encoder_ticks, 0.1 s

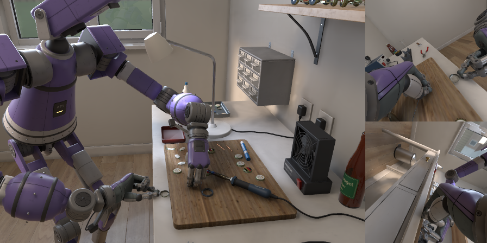R joints 80 42 -83 87 -7 33 -21, 525 5 769, 73 65 -21, -66 75 7, 0, tips 15 41 123, 17 53 125, 6 44 68, -10 41 61. L joints 78 30 -42 84 62 -65 -11, 603 88 790, -3 -11 -99, -71 70 -6, 0, tips 15 -48 122, 23 -46 124, 5 -45 122, -10 -43 56. Torso joints 345. Camera 1049 -498 1316, -58 71 -40, 78 63 -1
2958,2525,1099,3034,1967,2421,1804,0,15,41,123,17,53,125,6,44,68,-10,41,61,2931,2384,1569,3004,2758,1308,1918,0,15,-48,122,23,-46,124,5,-45,122,-10,-43,56,345

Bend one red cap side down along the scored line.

2959,2517,1099,3024,1967,2420,1804,0,15,42,123,17,52,124,6,44,67,-10,42,59,2919,2378,1559,2983,2755,1316,1906,0,21,-80,101,18,-31,114,4,-31,113,-10,-43,57,344
